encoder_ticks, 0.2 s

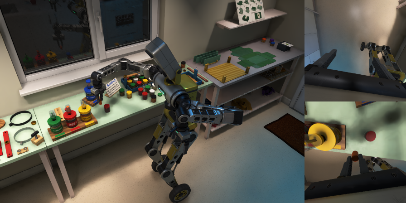R joints 81 62 -75 95 -93 96 -84, 459 -336 188, 0 1 -100, -89 -46 -1, 21. L joints 52 121 -29 126 -59 99 -162, 221 413 335, 0 0 -100, 0 -100 0, 110. Torso joints 412. Base. Camera 739 1123 1307, -35 -70 -62, -90 44 1
2965,2751,1189,3131,984,3142,1087,21,2639,3424,1714,3484,1374,3175,203,110,412,0,0,2048

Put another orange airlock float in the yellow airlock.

3021,2683,1204,3008,986,3203,1033,18,2638,3423,1714,3483,1374,3175,203,110,412,0,0,2048
